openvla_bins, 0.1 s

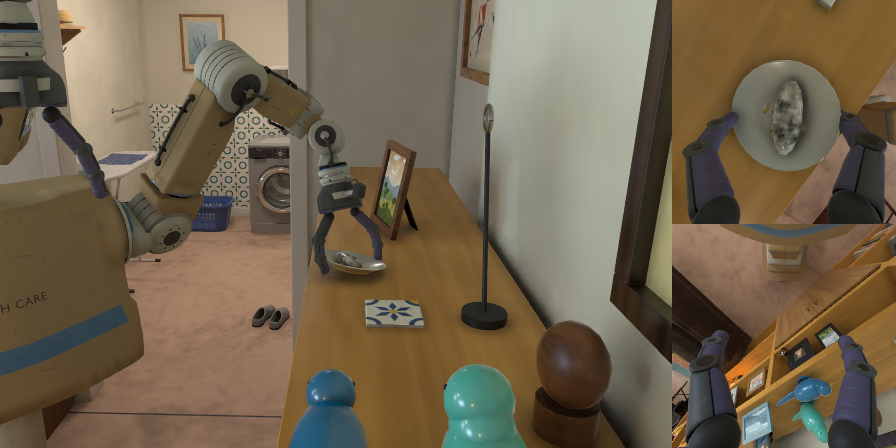R -334 -29 665, -1 95 30, 72 -20 66, 126, tips 0 -74 146, 0 74 147. L 29 68 1138, 19 98 1, -83 17 -53, 105, tips 0 59 145, 0 -62 145. Camera 1797, 1 -95 -30

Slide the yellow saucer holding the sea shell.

128 128 128 128 128 128 255 128 128 128 128 128 128 128 128 128 128 128 128 195 128 126 129 128 131 128
